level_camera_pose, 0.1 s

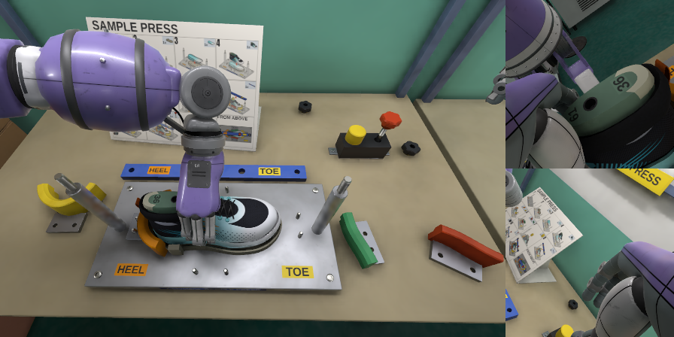R 308 178 210, -20 94 28, -54 -34 77, 37, tips 15 21 124, 21 72 125, 4 73 125, -13 73 121. L -99 402 181, -5 100 2, 2 -2 100, 61, tips 16 -9 125, 21 -86 125, 4 -86 125, -12 -86 122. Base. Head 0 54. Camera 494, 0 81 58, 100 0 0
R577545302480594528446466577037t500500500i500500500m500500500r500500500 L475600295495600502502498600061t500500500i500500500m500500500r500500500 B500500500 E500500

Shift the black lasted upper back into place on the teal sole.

Rt500499500i500500499 L476601295495600502502498600047t502459490i499524497m500514497r500506500
